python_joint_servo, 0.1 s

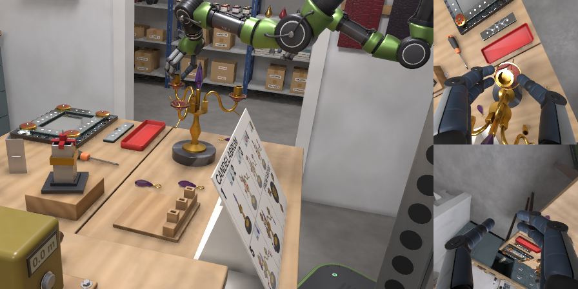R joints -19 -2 115 -38 -63 -125, 565 -139 315, 41 2 -91, -80 49 -35, 38, tips 0 -28 146, 12 27 146, -12 27 146. L joints 14 28 72 32 -93 69, 689 323 259, 33 17 -93, -4 -98 -20, 37, tips 0 28 145, 12 -27 147, -12 -27 147. Torso joints 833. Base. Camera -289 1292 602, 58 -72 -39, -75 -65 9
right.servo_j([-0.325, -0.040, 2.005, -0.666, -1.104, -2.188])
right.gripper.move(0.038)
right.move_thumb(0.000, -0.028, 0.146)
right.move_index(0.012, 0.027, 0.146)
right.move_middle(-0.012, 0.027, 0.146)
left.servo_j([0.241, 0.483, 1.261, 0.565, -1.615, 1.199])
left.gripper.move(0.037)
left.move_thumb(0.000, 0.028, 0.145)
left.move_index(0.012, -0.027, 0.147)
left.move_middle(-0.012, -0.027, 0.147)
torso.move(0.833)
base.move(0.000, 0.000, 0.000)

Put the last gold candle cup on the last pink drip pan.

right.move_thumb(0.000, -0.027, 0.146)
left.servo_j([0.240, 0.489, 1.320, 0.567, -1.670, 1.235])
left.move_index(0.012, -0.027, 0.146)
left.move_middle(-0.012, -0.026, 0.147)
